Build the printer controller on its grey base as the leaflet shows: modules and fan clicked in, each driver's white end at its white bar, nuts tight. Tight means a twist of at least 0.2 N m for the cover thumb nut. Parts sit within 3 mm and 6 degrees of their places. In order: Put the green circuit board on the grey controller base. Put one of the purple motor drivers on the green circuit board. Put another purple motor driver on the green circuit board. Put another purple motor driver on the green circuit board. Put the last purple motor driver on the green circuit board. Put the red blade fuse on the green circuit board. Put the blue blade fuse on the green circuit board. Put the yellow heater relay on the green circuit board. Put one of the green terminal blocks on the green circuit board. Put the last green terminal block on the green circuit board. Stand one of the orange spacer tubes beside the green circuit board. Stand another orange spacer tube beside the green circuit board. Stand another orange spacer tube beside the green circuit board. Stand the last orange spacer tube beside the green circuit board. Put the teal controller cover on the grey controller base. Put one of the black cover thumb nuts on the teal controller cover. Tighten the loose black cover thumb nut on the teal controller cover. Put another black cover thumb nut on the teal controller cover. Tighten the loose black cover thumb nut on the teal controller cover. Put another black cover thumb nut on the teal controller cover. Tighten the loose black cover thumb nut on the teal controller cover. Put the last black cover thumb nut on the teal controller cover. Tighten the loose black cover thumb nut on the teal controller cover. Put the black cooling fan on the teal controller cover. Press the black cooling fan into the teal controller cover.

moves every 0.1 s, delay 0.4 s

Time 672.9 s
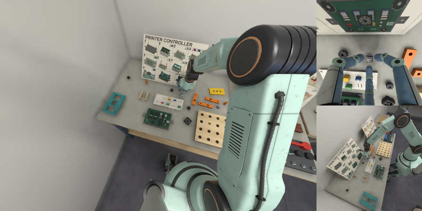C563 R547658362494599508570510429029t500477646i520511647m481511646e553534295

R500495500500450496500t500499501i502501501m499501501
R499495499501449496500t500499501i501501501m500500501
R498495499501453497500t500499501
R499497499500470498500
R499500500500490499500
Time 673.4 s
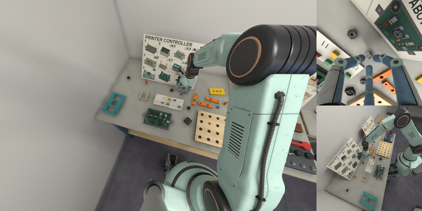C563 R547654362496600501600504508023t500481646i516509646m483510646e553535296

R500500500
R500500500
R500501500
R500510500500499501500
R500518501500497501500
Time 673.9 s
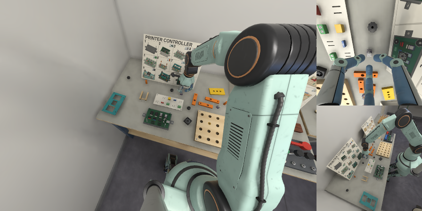C563 R547652362500600500574500567024t500480647i517510647m483510647e551534295

R500520501500497500500
R500516500
R500512500
R500509500
R500505500
